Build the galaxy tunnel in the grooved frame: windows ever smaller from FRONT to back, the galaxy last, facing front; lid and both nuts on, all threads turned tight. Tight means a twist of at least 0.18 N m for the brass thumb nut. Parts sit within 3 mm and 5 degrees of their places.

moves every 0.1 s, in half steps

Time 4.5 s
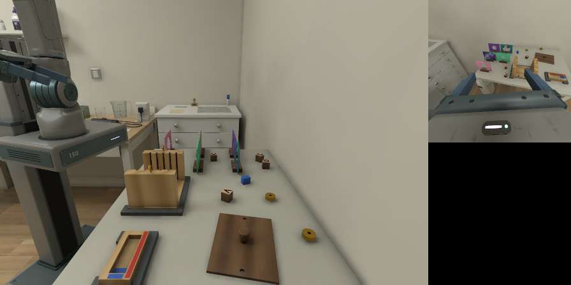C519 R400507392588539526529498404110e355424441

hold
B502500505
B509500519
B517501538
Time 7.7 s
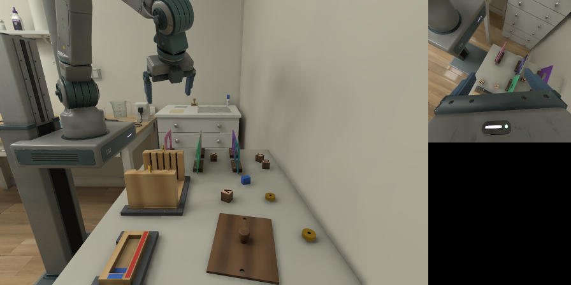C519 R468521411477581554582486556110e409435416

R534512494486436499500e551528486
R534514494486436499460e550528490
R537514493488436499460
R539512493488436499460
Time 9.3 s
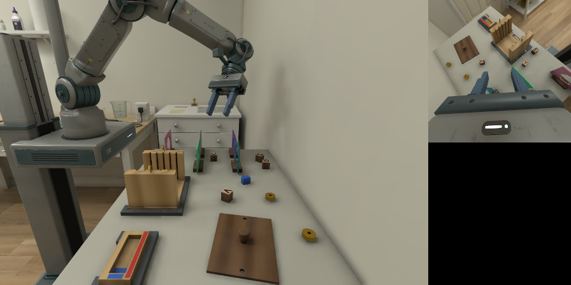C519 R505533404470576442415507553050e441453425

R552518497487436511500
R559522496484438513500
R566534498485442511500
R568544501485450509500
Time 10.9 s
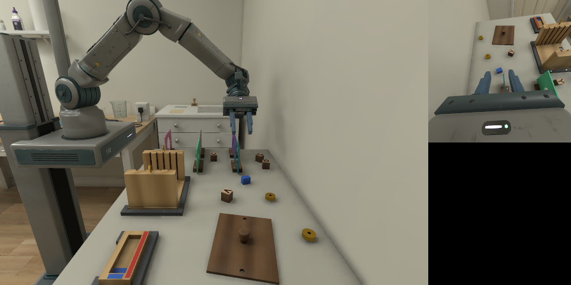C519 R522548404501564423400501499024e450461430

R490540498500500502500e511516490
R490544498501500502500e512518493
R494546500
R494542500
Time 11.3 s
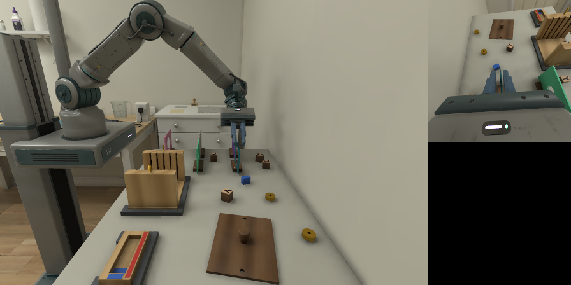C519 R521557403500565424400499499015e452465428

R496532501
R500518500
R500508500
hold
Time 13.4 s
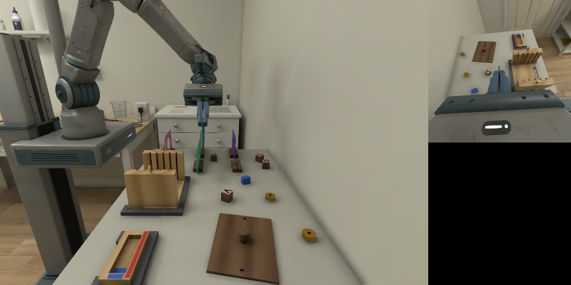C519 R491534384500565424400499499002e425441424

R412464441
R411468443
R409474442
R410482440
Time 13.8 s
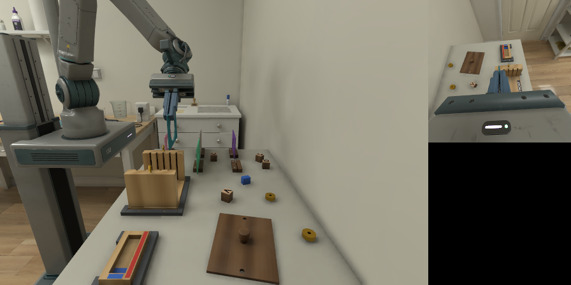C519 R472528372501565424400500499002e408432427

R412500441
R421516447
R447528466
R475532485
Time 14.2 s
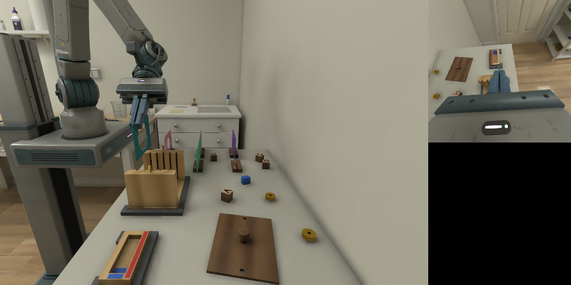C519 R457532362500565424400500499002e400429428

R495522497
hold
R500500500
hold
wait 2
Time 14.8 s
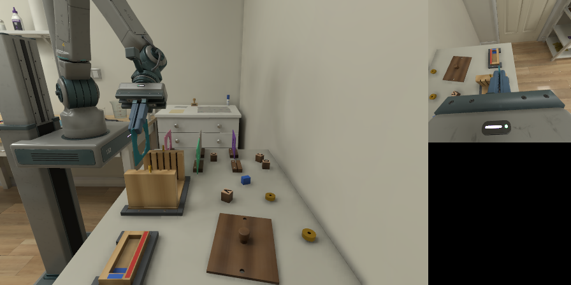C519 R457534362500565424400499499002e401429427

hold
R500506500
R502510499
R502512499
R500512500
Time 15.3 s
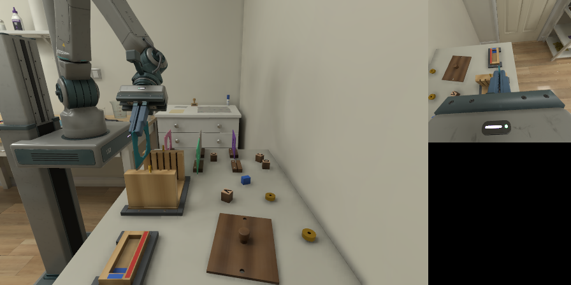C519 R457536362500565424400499499002e403430426

R500512500
R500510500
R500506500
hold
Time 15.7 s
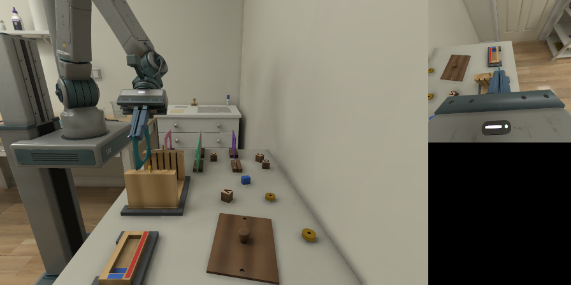C519 R457538362500565424400499499002e404431425

hold
R500508500
R500520500
R500534500
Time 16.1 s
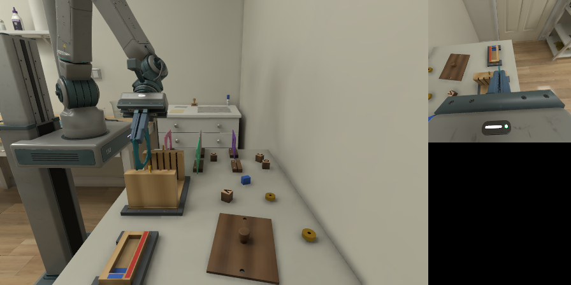C519 R457541362500565424400499499002e405432423

R500546500e529520468
R500554500
R500558500
R501552502
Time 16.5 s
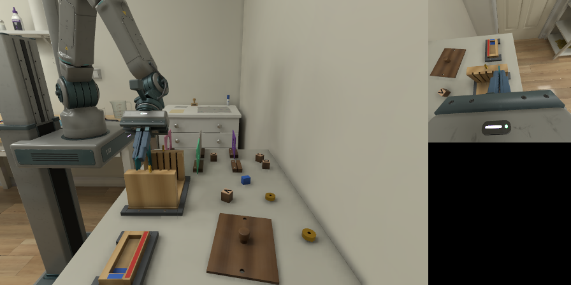C519 R457552362500565424400499499002e413437416

R500542502
R498530500
R500518500
R500508500
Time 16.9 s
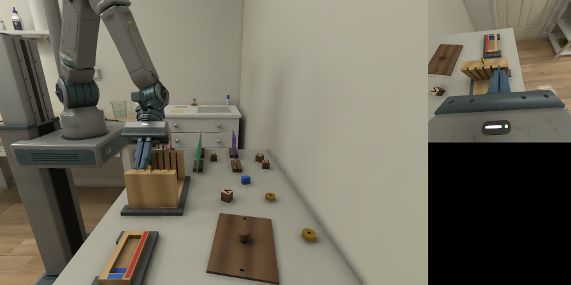C519 R457558362500565424400499499003e418440413

hold
hold
R500502500502500500510
R500502500502500500507
R500500500500500500500
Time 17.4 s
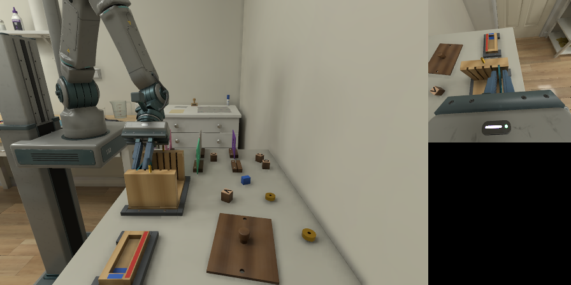C519 R457558362500565424400499499009e418441413

R500500500
hold
hold
R500484500
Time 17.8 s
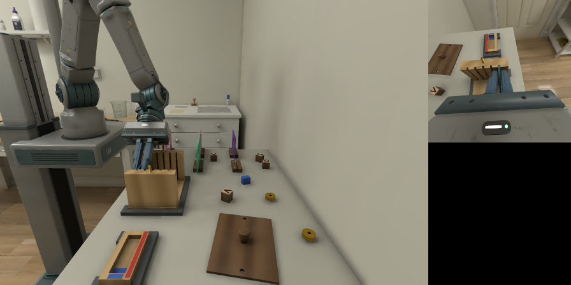C519 R457558362500565424400499499009e418441412

R500468502
R499454514
R498450532
R499454562
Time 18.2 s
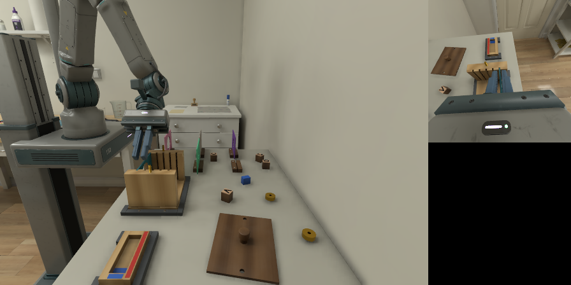C519 R457549365500565424400499499009e412435419

R499462584502500500540
R498474597504502501540
R497482600504502501530
R497490602
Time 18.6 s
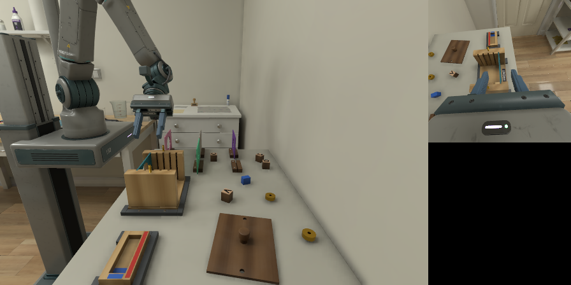C519 R457543385500567425400499500050e407431430

R499494603502502500500e499496527
R499498603504502501500e505500520
R499502603
R499508603504500501500
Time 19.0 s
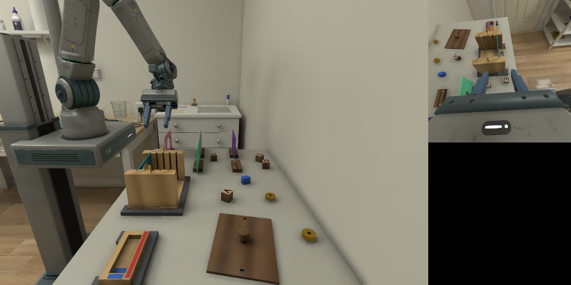C519 R456542405499568426400499500050e408430436

R499514603
R498522597504502499500
R499528586
R500530558
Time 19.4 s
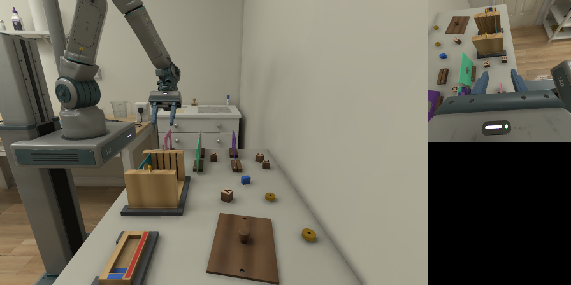C519 R456546429499569428400499501050e416433440

R501530529
R500518508
hold
R500500500
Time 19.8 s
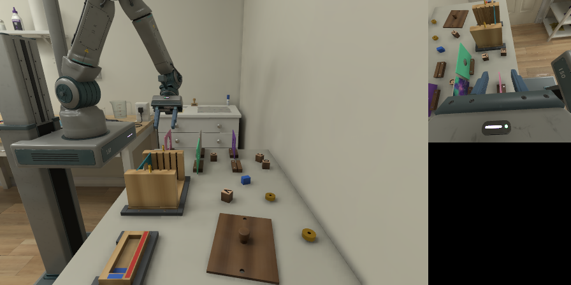C519 R456550433499569428400499501050e422436441

hold
hold
hold
R502514500500500500466
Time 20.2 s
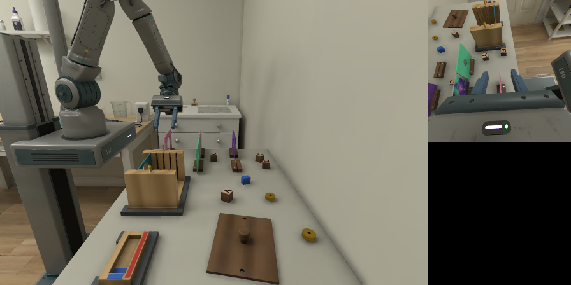C519 R456550433499569428400499501050e422436441

R503528503
R503538503
R503540503502498500500
R502532500
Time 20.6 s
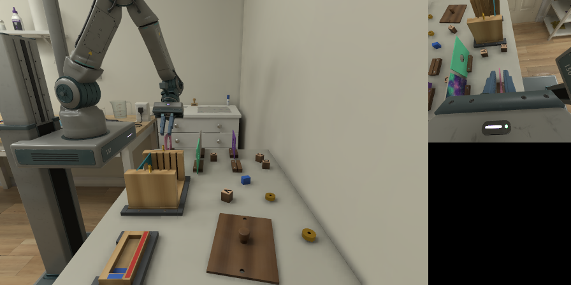C519 R457558434499570428400499501016e429440441

R500520500
hold
R500502500
R500500500500500500484
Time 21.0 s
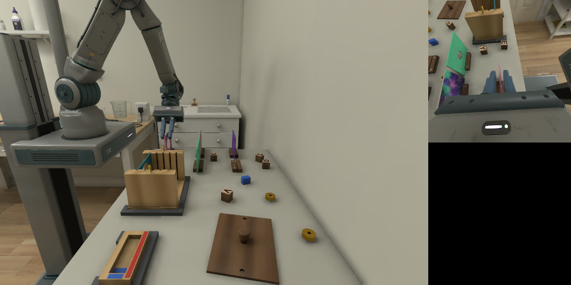C519 R457560434499570429400499500016e432442441

hold
hold
hold
hold
hold
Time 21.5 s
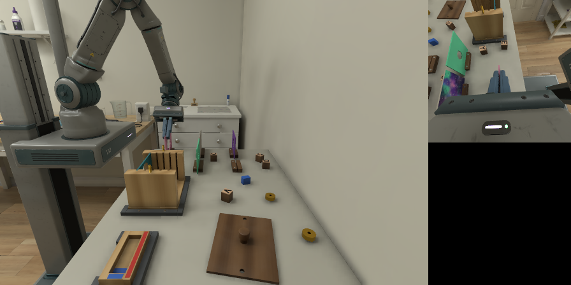C519 R457560434499570428400499500002e432442441

R500486500e489494493
R501468496
R501446482
R501432465
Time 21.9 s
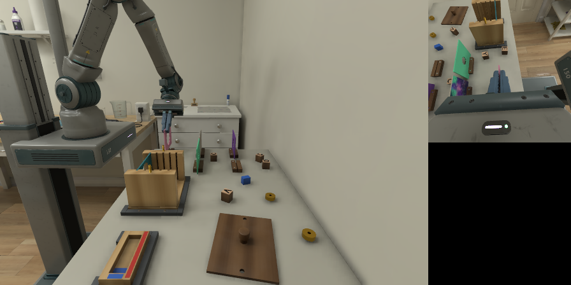C519 R457552431499570429400499500002e425438439

R503430441
R506438421
R507448409
R506454404498500500500
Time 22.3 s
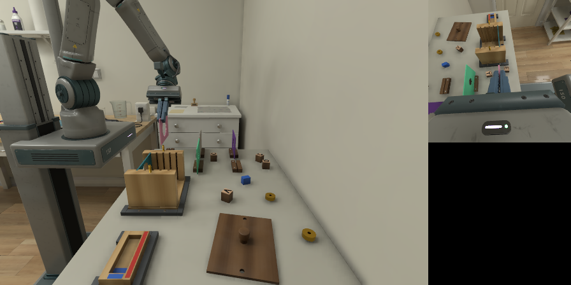C519 R458539414499570429400499500002e407430438

R507460401
R507466399
R507472399
R507476399
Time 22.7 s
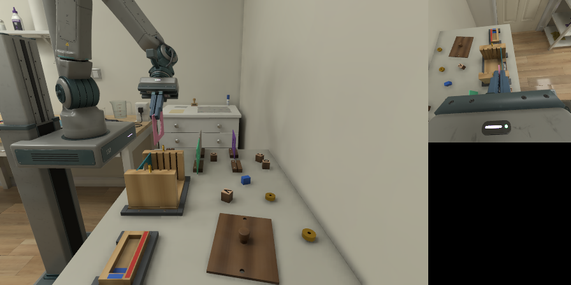C519 R459532391499570429400499500002e399427437

R508482397
R508488395498498500500
R508500397
R507510407e516512453
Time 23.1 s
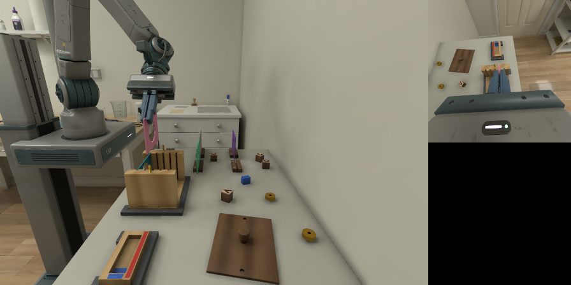C519 R461531369500570428400499500002e399428431

R506520436500500500500
R502524468
R502514490
hold
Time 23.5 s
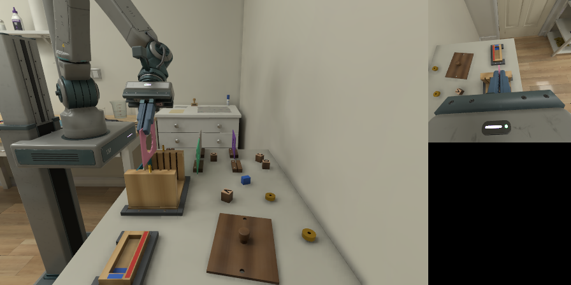C519 R462534362500570428400499499002e402431424

R500502500
hold
hold
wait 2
R502506500
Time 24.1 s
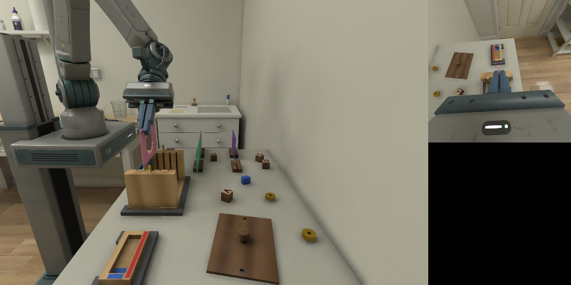C519 R462535362500570428400499500002e403431424

R501512502
R501514502
R500512500
R500508500
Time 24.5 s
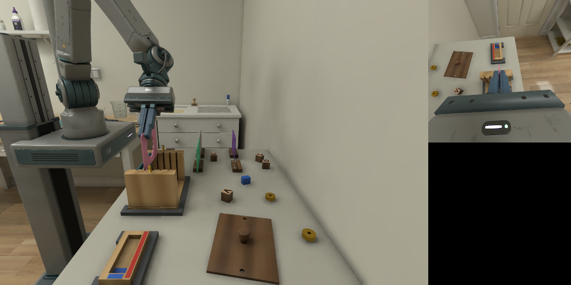C519 R462537362500570428400499500002e404431423

hold
hold
hold
R500508500
R500520500
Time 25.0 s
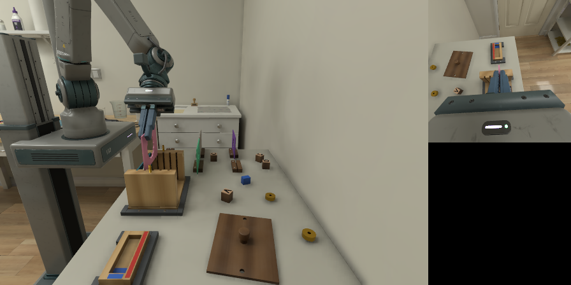C519 R462538362500570428400499500002e405432422

R500534500
R500544500
R500554500
R500560500
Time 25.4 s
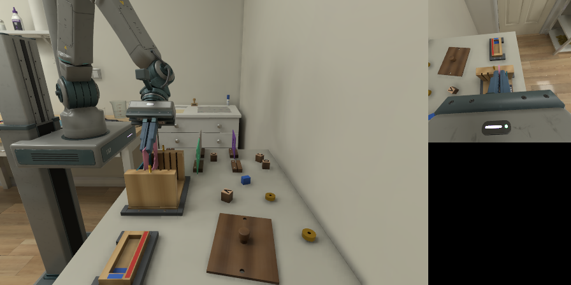C519 R462548362500570428400499500002e411435418

R500554500
R500542502
R500528502
R500518500
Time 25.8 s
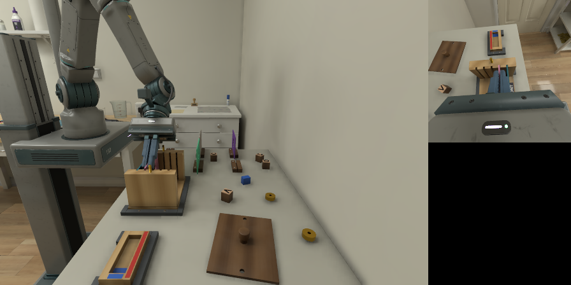C519 R462557362500570428400499500002e417440413

hold
hold
R500500500500500500510
R500500500500500500507
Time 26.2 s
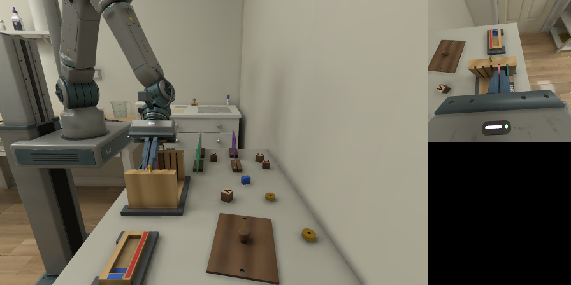C519 R462558362500570428400499500002e418441413

hold
hold
hold
hold
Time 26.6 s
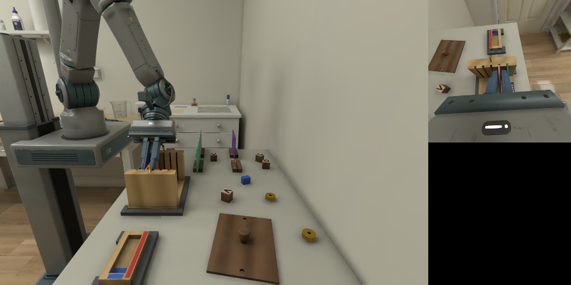C519 R462558362500570428400499500009e418441413

hold
R500486500
R500470500
R506458510
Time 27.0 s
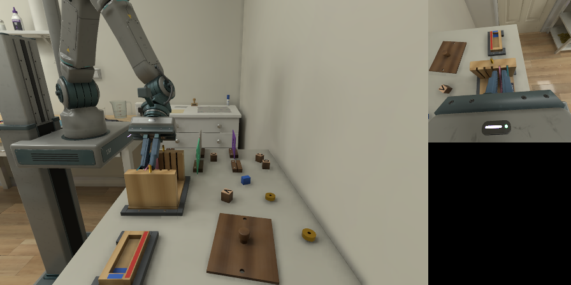C519 R462555363500570428400499500009e416439414

R517452523
R538458545
R554466565500500500540
R561476575500500500540e519504515
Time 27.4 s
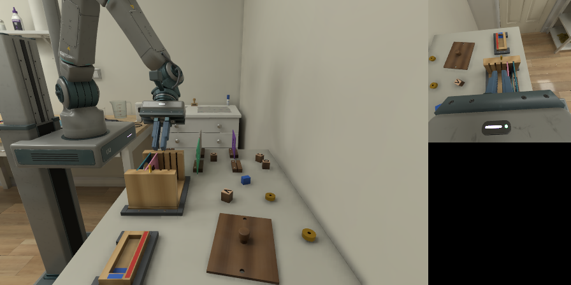C519 R469546372500570428400499500010e414436421

R565482578502500500540
R565486576
R565490576
R565494578
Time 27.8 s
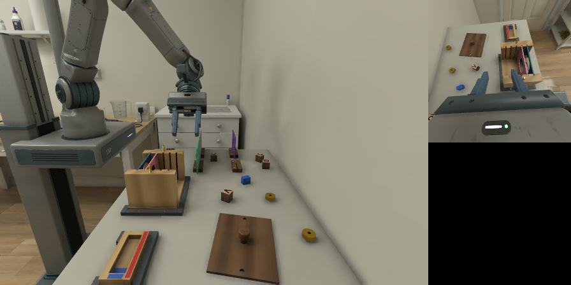C519 R483543389499570429400499500050e421439424

R565496578
R565498578
R565500578
R565502578500502498500
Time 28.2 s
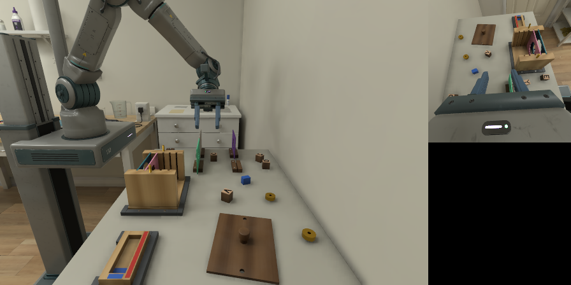C519 R498542406499570429400498500050e432445428

R565504578502502499500e555540520
R565508578
R563514576
R562520573
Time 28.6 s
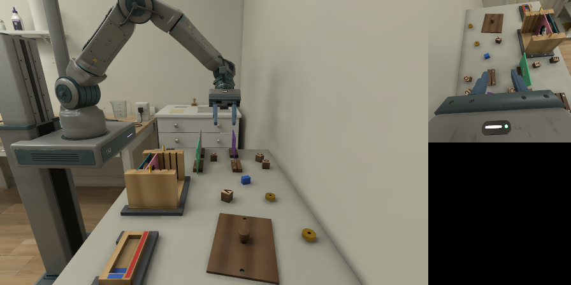C519 R512544423499571430400499501050e445454434

R556526566
R536528544
R519526523
R508516508
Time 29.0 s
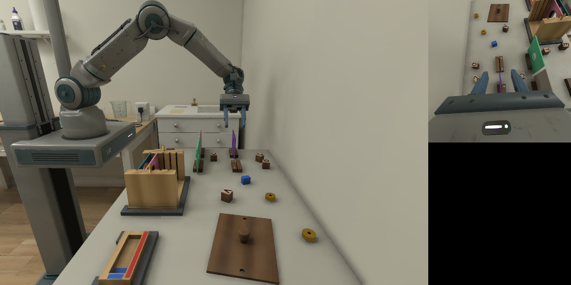C519 R520550433499571430400499501050e453463440

hold
hold
hold
hold
hold
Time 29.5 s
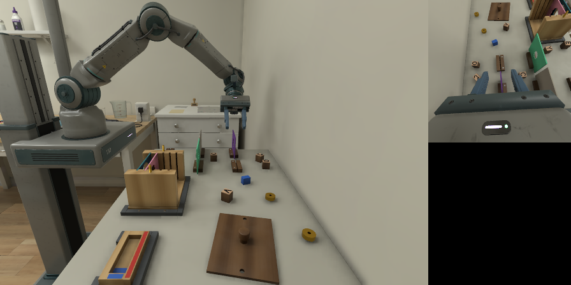C519 R521551433499571430400499500050e453463440

hold
hold
R499498498
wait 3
R500514500500500500466
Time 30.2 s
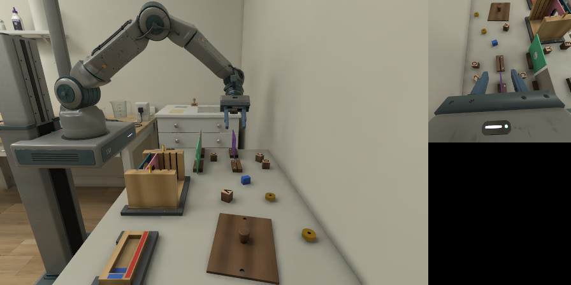C519 R520550433499571430400499500050e453463440

R498528501
R498538501
R498540500e514522495
R500532500
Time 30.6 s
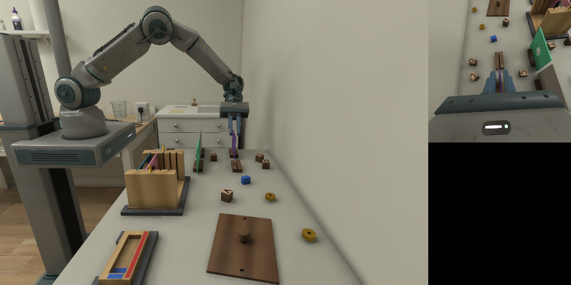C519 R520558433499571429400499500016e456467440

R500520500
R500508500
R500502500
hold
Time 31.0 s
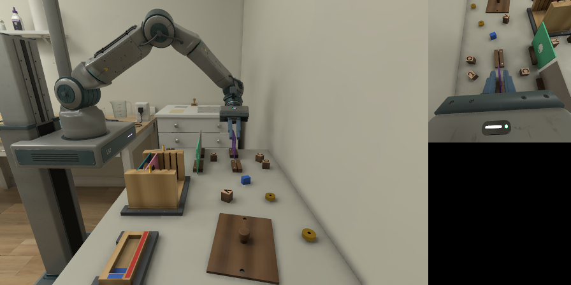C519 R520561433499571430400499500016e457468440

R500500500500500500484
hold
hold
hold
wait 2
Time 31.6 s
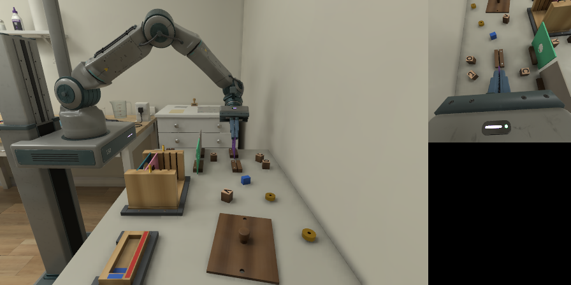C519 R520561433499571430400499500002e457468440

R500484500
R497466495
R485444480
R471432462
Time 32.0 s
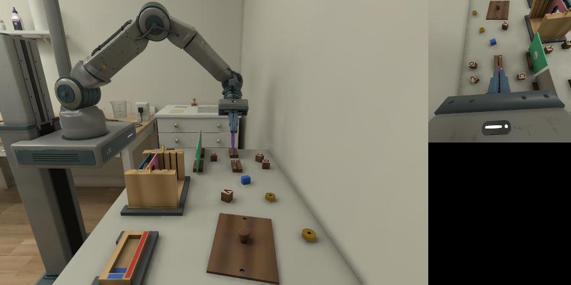C519 R518552430499571430400499500002e453464439

R457428444
R449432433
R446436429500500502500e431438462
R444440426
